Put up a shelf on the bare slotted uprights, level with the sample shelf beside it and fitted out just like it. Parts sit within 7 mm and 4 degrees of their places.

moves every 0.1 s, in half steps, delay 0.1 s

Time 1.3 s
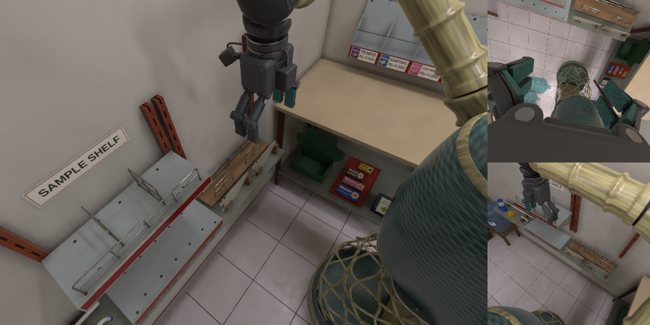C552 R504589346500600500562500578112e585544435

hold
B496500505
B487500517
B475499534
R504498489 B463498549
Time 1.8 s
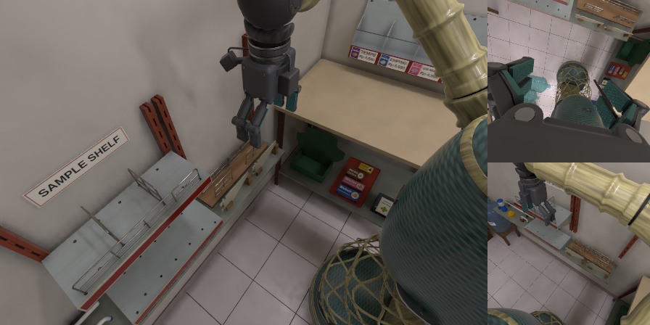C552 R505589340501600500560500580112e584545432

B455498560
B450497566
B448497569
B449497566
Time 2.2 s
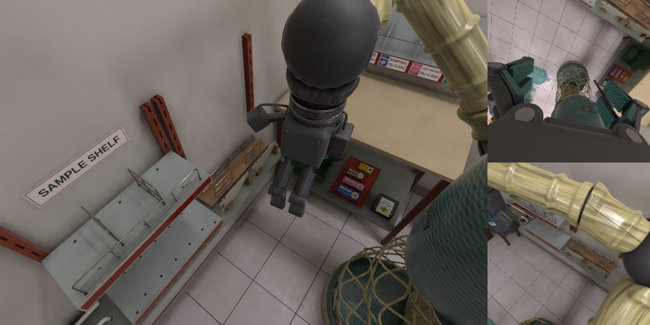C552 R519589304501600500544500590112e579544411

B455497558
B463498547
B475499530
B488500514
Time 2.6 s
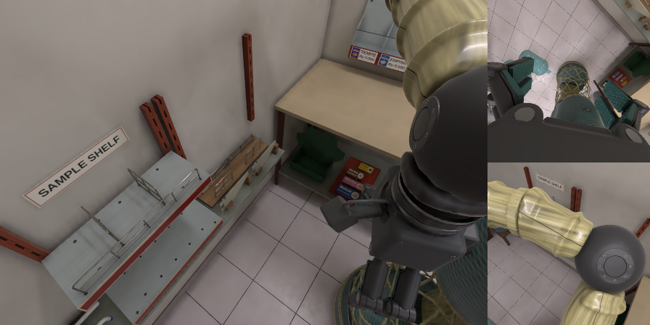C552 R537589275500600501529499596112e578544389

R495500507
hold
hold
hold
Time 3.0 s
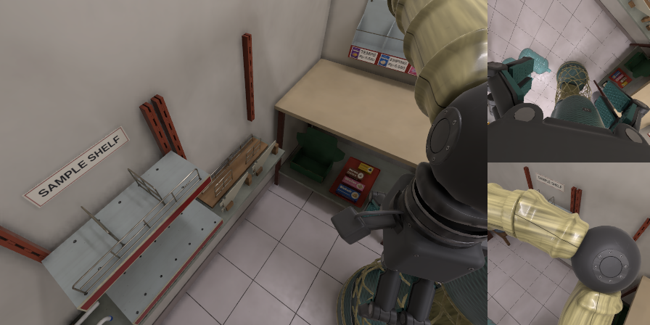C552 R537589274501600500528500596112e578544387

hold
hold
R490512512499500506500
R482524524496502513500
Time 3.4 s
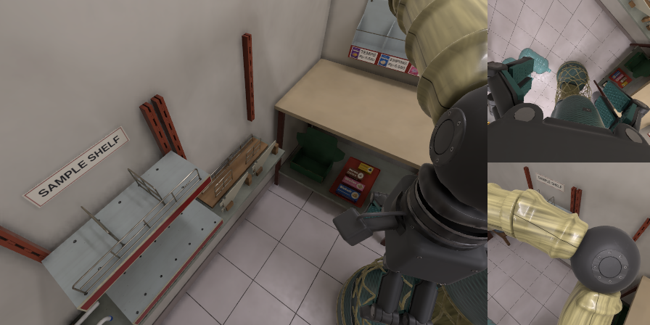C552 R537589274500600500527500596112e578544386

R471542540494504524500
R458556557492506532500
R452564565491506536500
R452564565491504538500
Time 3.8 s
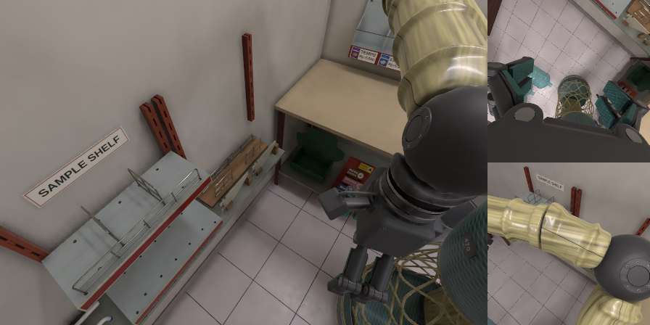C552 R529601285478597495530511595112e582548402

R452566565491506538500
R452566565491506538500
R450564565491506538500
R450564565491506538500
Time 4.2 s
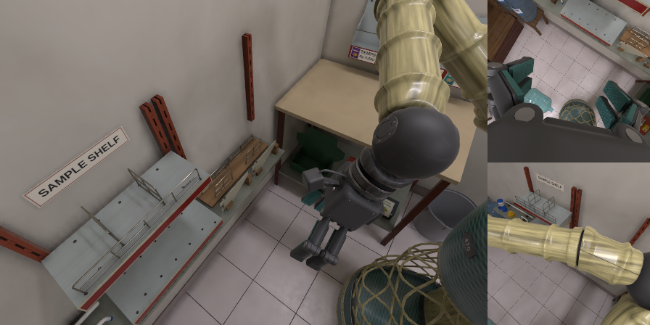C552 R519614297454589491529524593112e587553414

R452566565493506538500
R452566565493506538500e512554561
R450566565491506538500e506568562
R450564567491506538500e502580561
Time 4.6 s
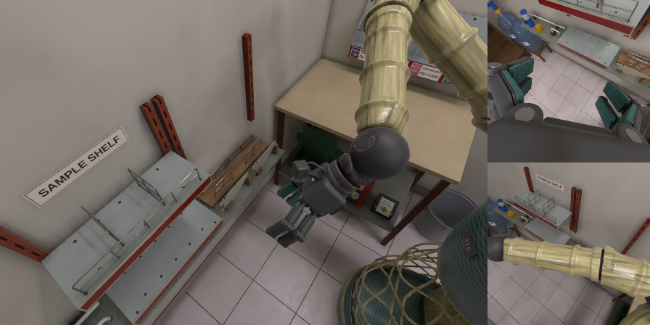C552 R509628311432572489524537590112e591562427

R452566567491506538500
R454566564491506538500
R456564566491504536500
R460562567493504536500e509616557
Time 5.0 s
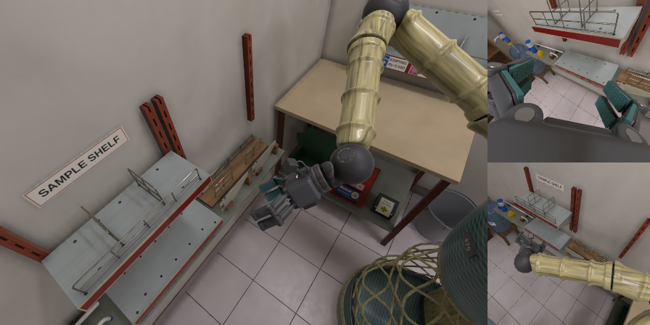C552 R499642325414550487515548586112e591580440

R470558567492500532500e524618560
R480554565491496528500
R492550563492490524500
R504546562492486522500
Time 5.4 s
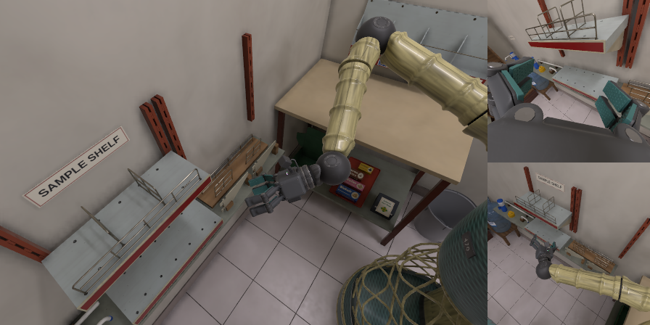C552 R493654339406530483503556583112e596603452

R516542562493482516500
R528536562494476511500
R540530559496470509500e618560560
R550528559495468505500e625556553
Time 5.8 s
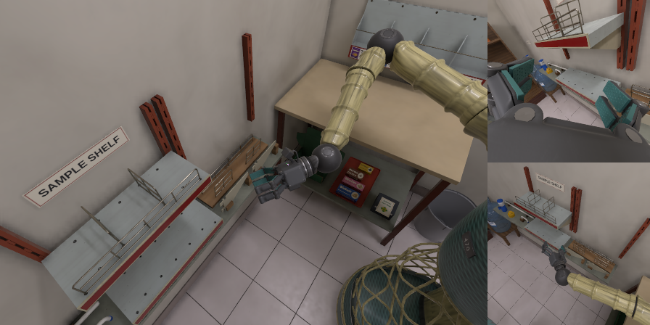C552 R498662352407518468484559579112e614619465

R555526561498466500500e625540545
R557526560499466496500e619532536
R553522561503468493500
R547524562507470493500
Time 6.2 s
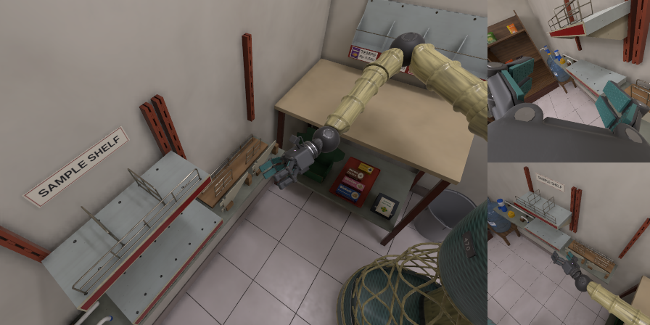C552 R510668365418518446466560572112e640628475

R539524562511474492500
R531528563512478489500
R523526565516482487500e535456503
R515528566521486484500e523446502
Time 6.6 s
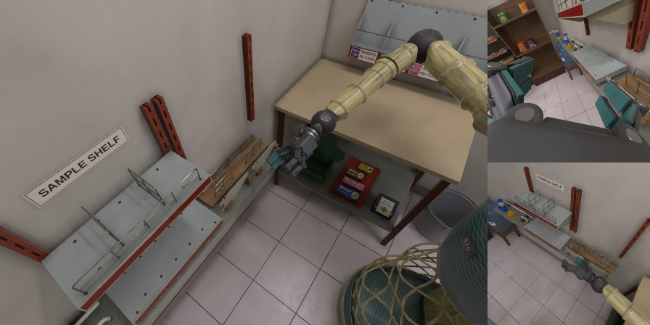C552 R518674379430528434457557570112e656627478

R507530568525490483500e512448500
R501534569529494482492e499450496
R496534572533498481500e491446494
R492532573535500481484e482438491
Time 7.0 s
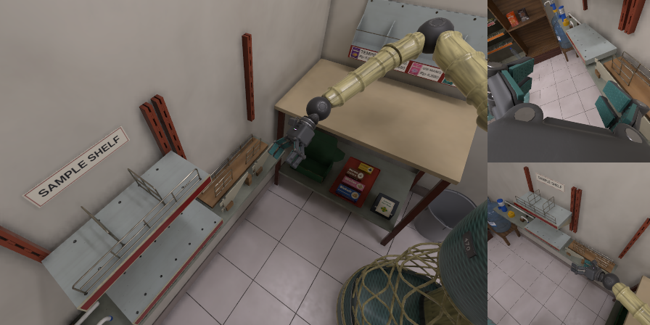C552 R520682394439548437458548577108e660618478

R492530571535500479500e473436489
R492530573535500479493
R490532575537500480500
R490532573537500480492
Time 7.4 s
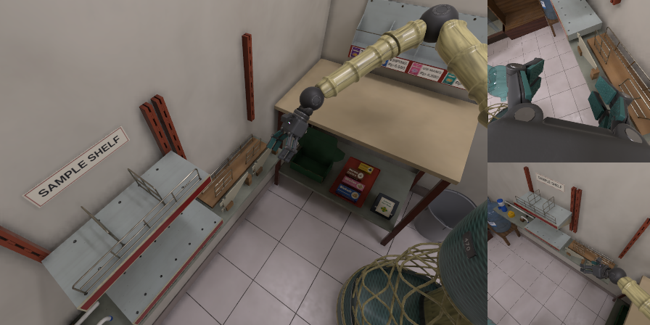C552 R520689409448570451464533587089e656607476

R490530571537502480500
R492528571535502481493e453444479
R493524567533500483500e457454480
R494524562529500484497
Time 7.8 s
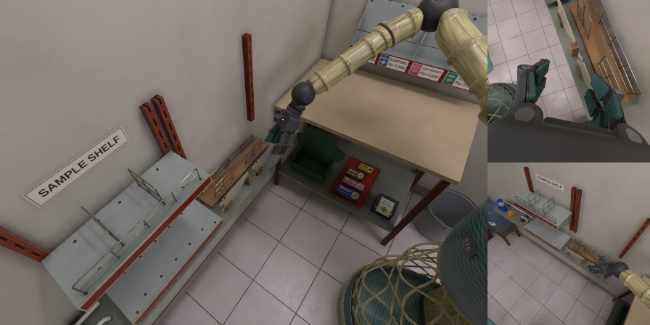C552 R519697425459586471467515593074e648595472

R492520551526500487500
R491514538520500490500
R494506524515502493500
R498502513509500496500
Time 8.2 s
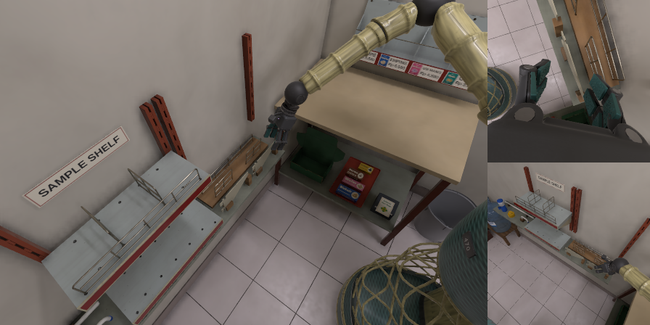C552 R518702436467593486467503595071e640589469

R497500507
hold
hold
hold
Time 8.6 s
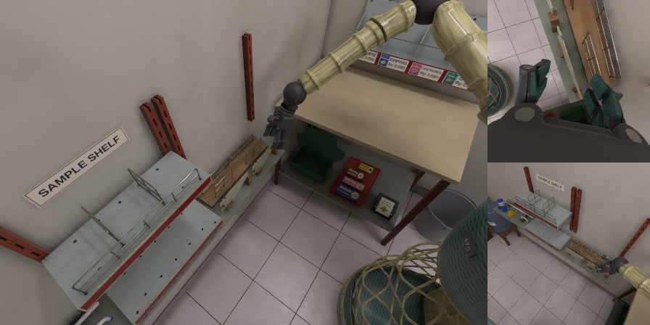C552 R517702437468594488467500594071e638587467

hold
hold
hold
R502498498
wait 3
R498504498500494500495
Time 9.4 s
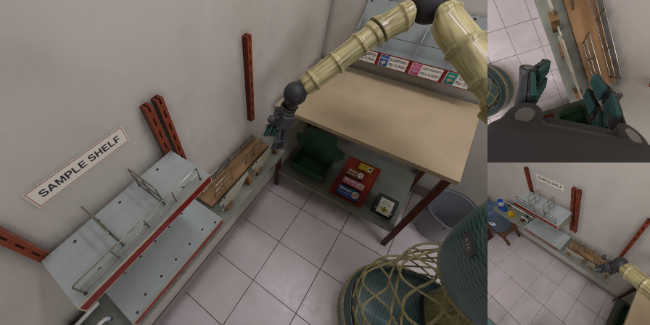C552 R517702437468594489467500594071e638587467

R496508499500486500488
R492516500500478500500
R488522500500470500480
R488524500500466500500
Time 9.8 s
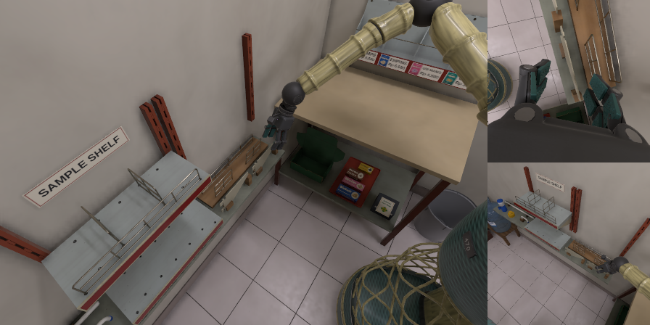C552 R516704437469594486458500591071e637589468

R485522499500466500473e485540507
R487524498500466500500
R487526498500466500493
R487526498500470502500
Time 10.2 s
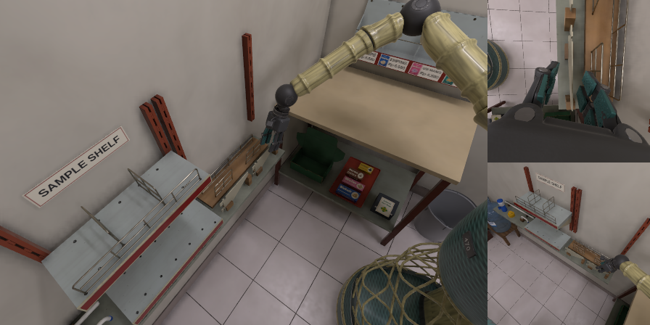C552 R513710437475594477434501575041e632599469

R487528496500474502500
R489532494500480500500
R488534492500484500500
R490536492500490500500
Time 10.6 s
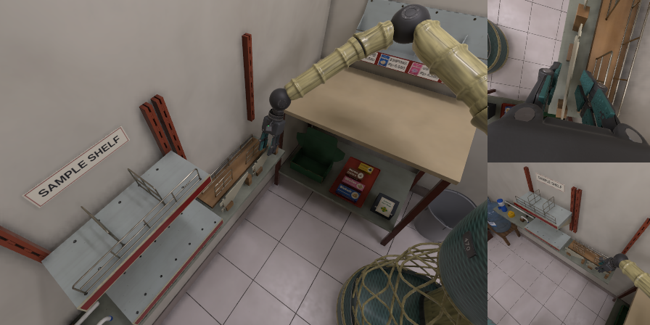C552 R511715436479594473423501563037e628603469

R492534491500494502497
R494524491
R496514493
hold
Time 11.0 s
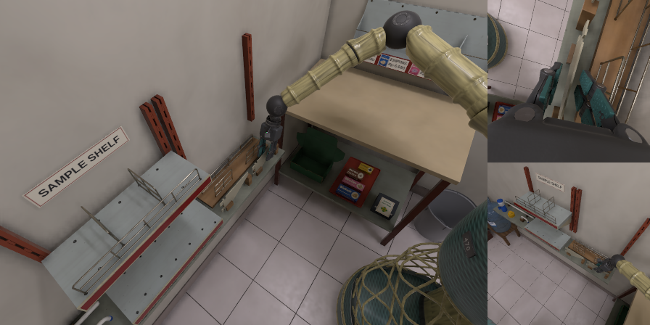C552 R509723435480594472419500559034e623606468

hold
hold
R500500500500500500466
Re502504502
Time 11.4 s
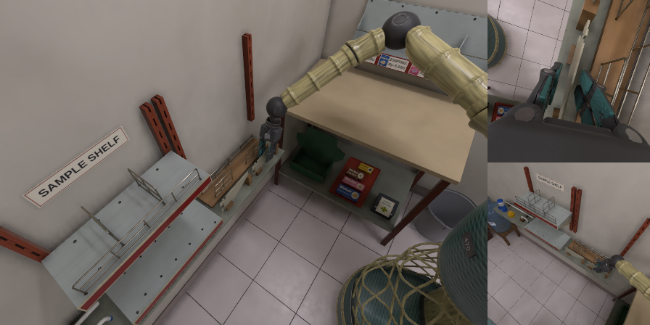C552 R509723434480594472419500559034e623607468

hold
R500498498
hold
hold
hold
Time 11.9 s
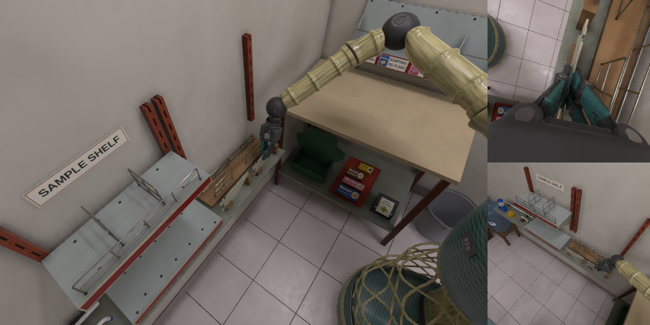C552 R509724434480594472419500559003e623607468

hold
R500486498
R500472498
R502452500500502500500
R506438499500506500500e523474504
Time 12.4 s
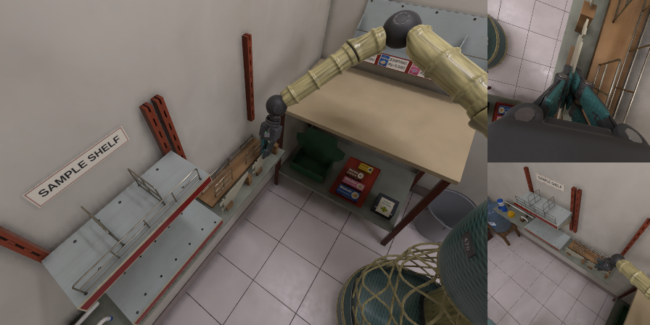C552 R509720434480594472419500559003e623606468

R508430500500514500500e529470504
R513432502500520500500e536466505
R516436501500528498500e537460503
R519440502500534498500e539462502
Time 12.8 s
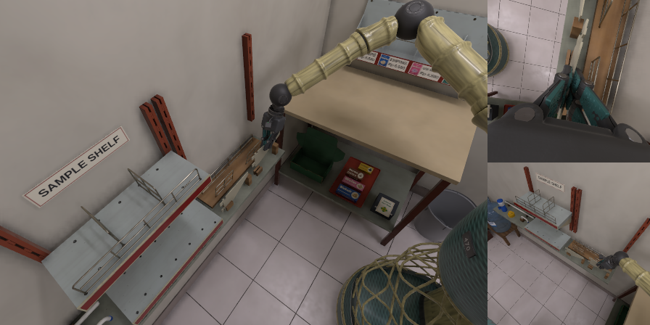C552 R511706435476594475427500569003e630599469

R520444506500536500500e539462501
R518448511500536500500e536462499
R517452515500536500500e532466498
R516456517500538500500e530466496
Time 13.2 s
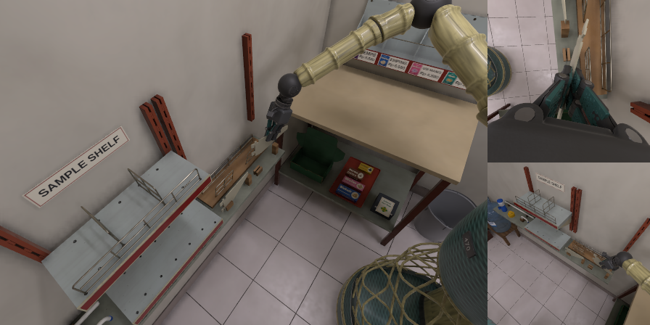C552 R515694437470594483451500587003e640589469

R516458517500538500500e530468496
R514458520500536500500
R514460520500536498500
R514458522500538498500
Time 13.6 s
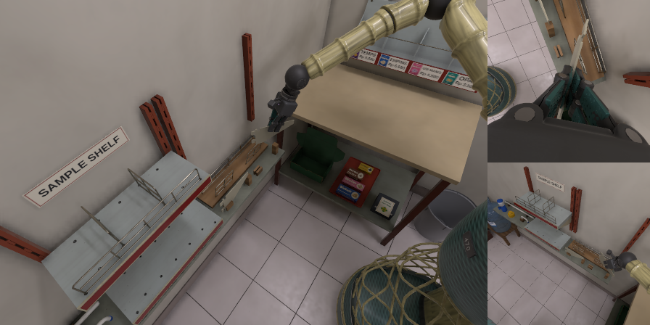C552 R518686441467594491474500597003e645584468

R514458520500538500500
R516458519500538500500e523472491
R516458519500536500500e521474492
R514458522500536500500e518470490
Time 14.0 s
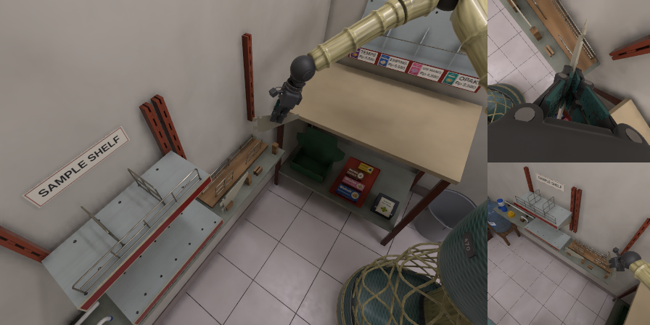C552 R521677446466594500502500600003e650577466

R514458520500538500500e514466487
R514458520502538500500e511468486
R516458519502538500500
R514460522500536500500
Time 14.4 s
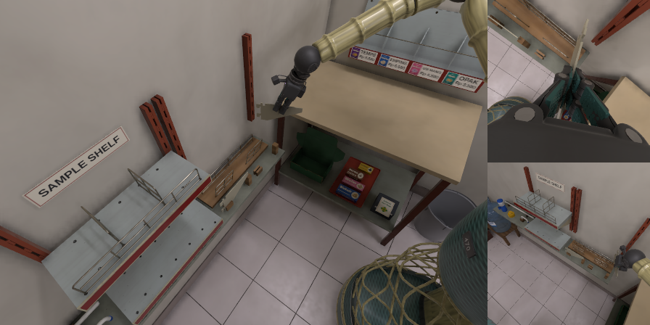C552 R525669451467594510530500595003e654570464

R510462520500534500500
R506464521500530500500
R500470520500526498500
R490474522500520500500e488488492
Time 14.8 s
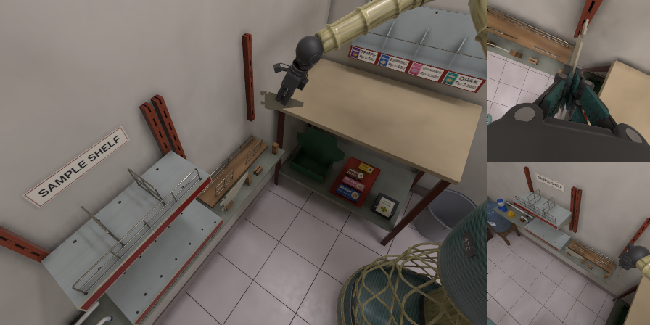C552 R527661456471594518552500585003e655564460

R483482520500512500500
R481488518500506500500
R486492511
R491494506
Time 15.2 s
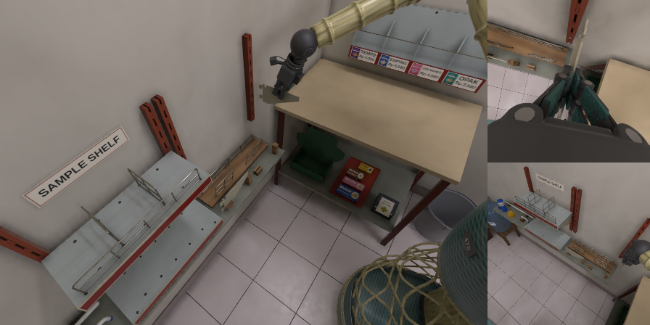C552 R523658460473594520559500580003e652562459

hold
R498498500
hold
hold
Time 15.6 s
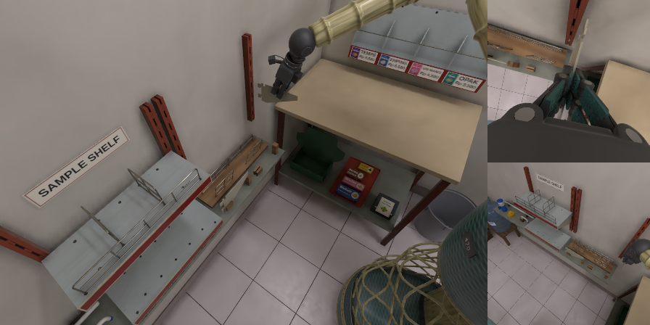C552 R522658461473594520559500581003e651562459

hold
R499496494
R494494489
R489494488500500502500
R486492489
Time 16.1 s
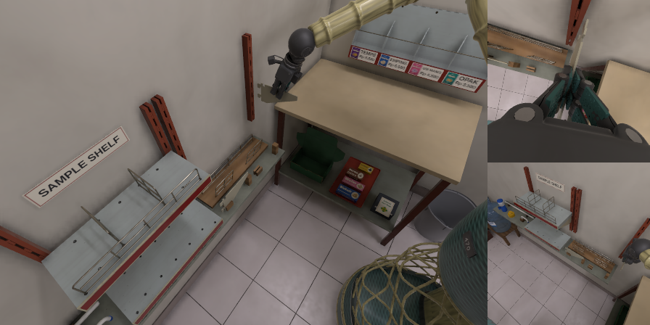C552 R521658460473594520559500581003e650561458

R484494493
R485494497
R486496501
R487496505
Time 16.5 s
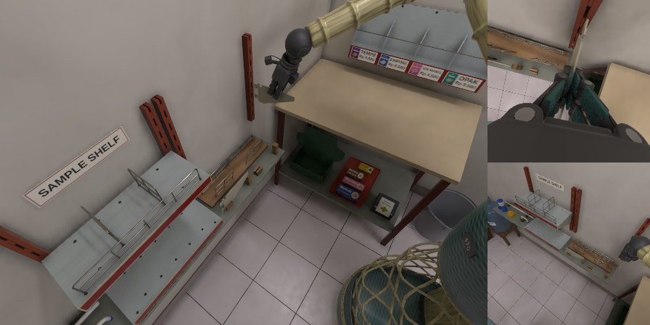C552 R519657459472594520559501581003e647560457

R487498507e490508502
R487498509
R489498508
R491496506
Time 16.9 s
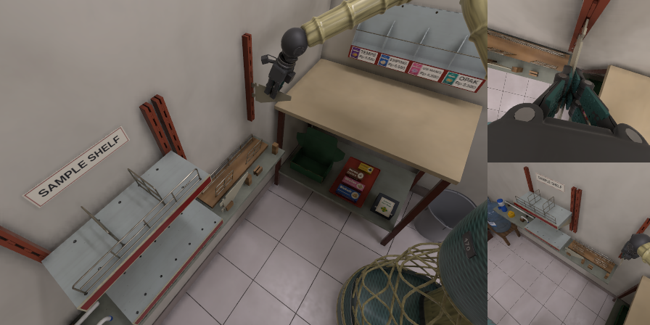C552 R516657461472594520559501581003e645561457

hold
hold
hold
R493498504
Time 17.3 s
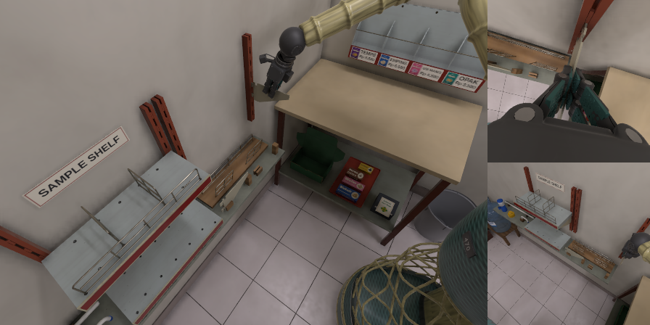C552 R514657462472594520559501581003e644561457

R487498509
R487504509
R491510506
R496514503
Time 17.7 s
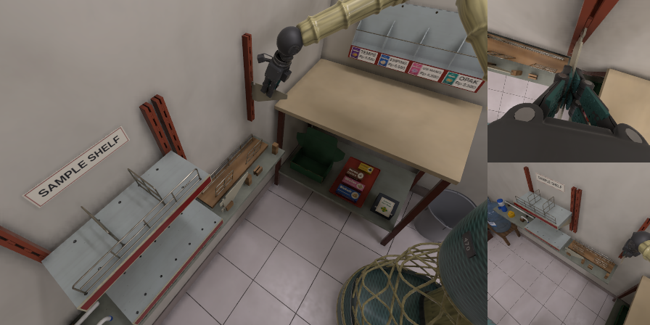C552 R512657463472594519559501581003e642562457

R496518503
R496514503
R496504503
hold
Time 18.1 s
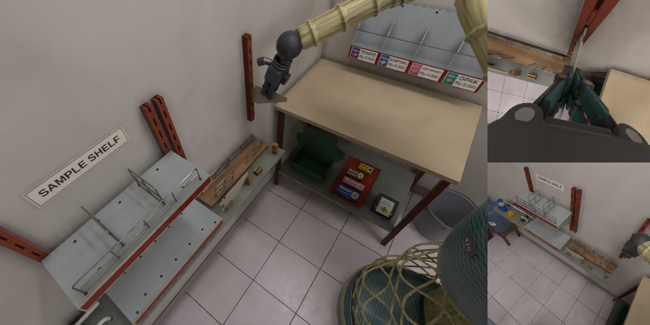C552 R512660463472594520559501581003e641562457

hold
R496500503500500502514
hold
hold
R500500498
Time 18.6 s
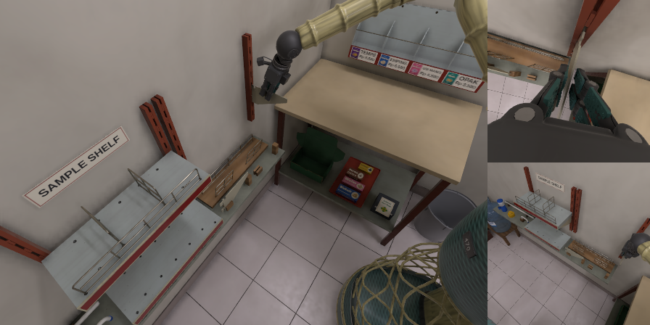C552 R512661464472594519559501581020e641563457

R503490495
R509478492e512496500
R514458487e522490500
R520438480e532480496
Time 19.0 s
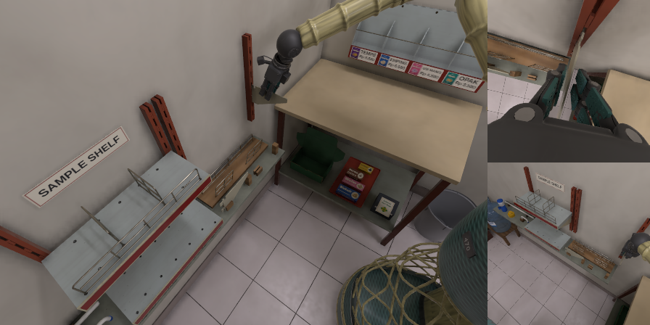C552 R512659463471594520559501581020e642562457

R514434467e522472488
R496452448e496472480
R474480430502498498517e466474474
R457508417502494498500e445478470
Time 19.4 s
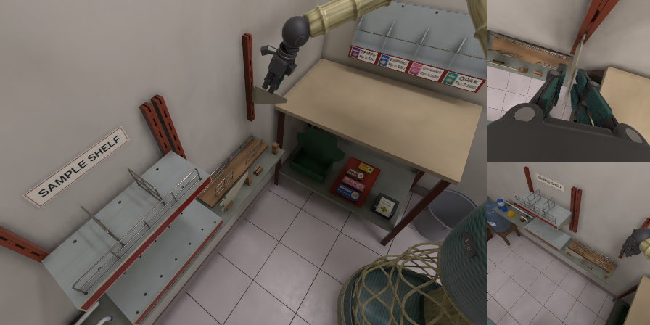C552 R515647456471594520559501581020e646557455

R454532413500486500518e438492476
R459550418500476500500e442508487
R465564423500468500505e448520496
R469574425498462500500e449530502
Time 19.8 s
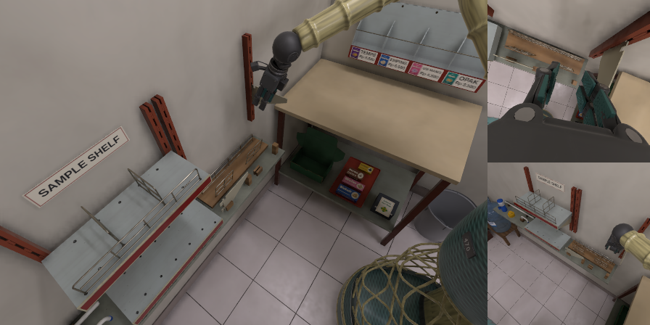C552 R506652439470594518551500586042e634555449

R469578425498460500504e449534502
R469576427500460502500e447536500
R469576427500460502505e445540501
R469576427500460500500e443542499
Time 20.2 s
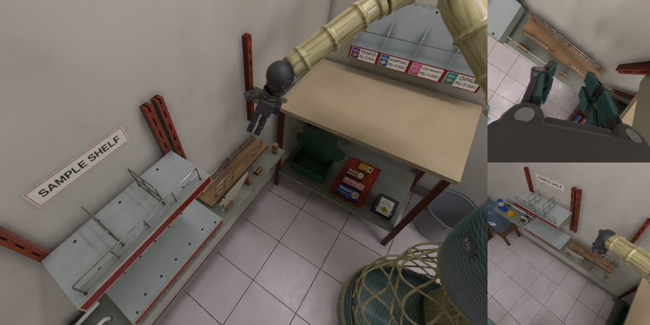C552 R499668423467594509525500597052e622561449

R469578427500460500505e440544496
R469576427498460500500e442546493
R472574430498462500504e443548491
R473568434500464502500e447546490
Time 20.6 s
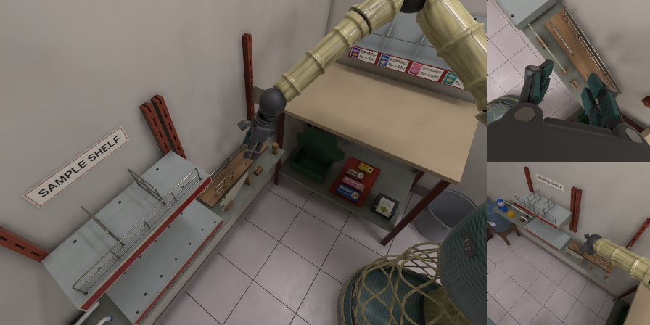C552 R492687405467594497492500600065e605572446

R477560443500470502503e454544493
R481546455500476502500
R488534468498482500500
R492520479498488500500
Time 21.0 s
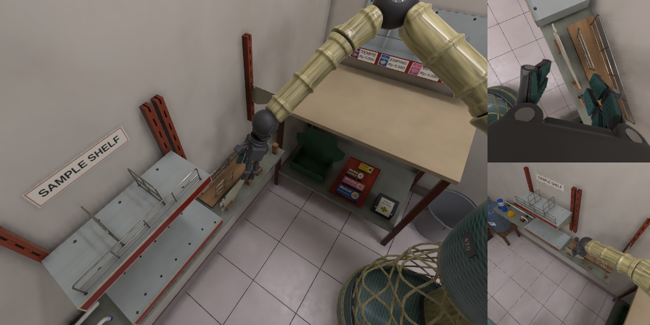C552 R487698395467594491474500597069e598579445

R496512489500494500500
hold
hold
hold
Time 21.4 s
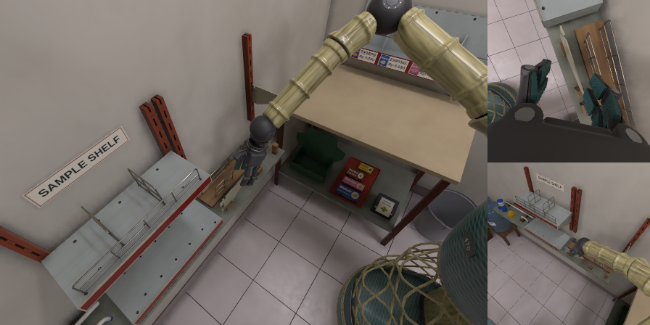C552 R486701391468594489468500595069e595581444

hold
hold
hold
R498504500500492502497
